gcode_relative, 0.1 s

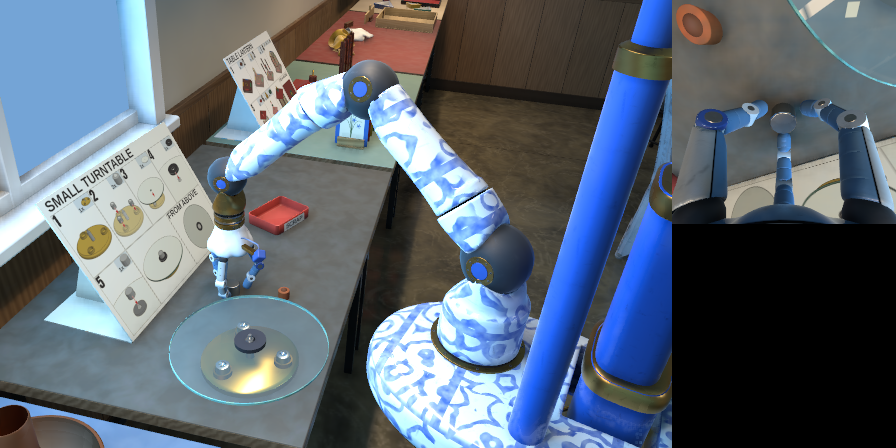R 571 19 19, -1 0 -100, 69 72 -1, 44, tips 0 -30 146, 26 15 147, -26 15 147. Base. Camera -69 815 770, 39 -77 -51, -87 -48 6

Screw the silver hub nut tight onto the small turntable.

G91 G1 X0.0 Y0.0 Z0.0 A0.0 B0.0 C0.0 S39.8
M100 (thumb) 0.0 2.4 0.0
M100 (index) -3.0 -2.0 0.0
M100 (middle) 3.1 -2.0 0.0
